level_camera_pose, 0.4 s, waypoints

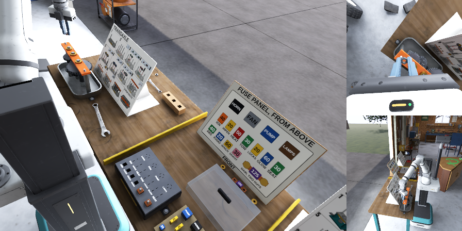R -486 560 1081, -1 100 -1, 99 1 -13, 16. Base. Camera 774, 9 71 70, 99 -13 0
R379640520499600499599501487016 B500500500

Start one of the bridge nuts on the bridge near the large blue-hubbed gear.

R376641518499600499600501491000
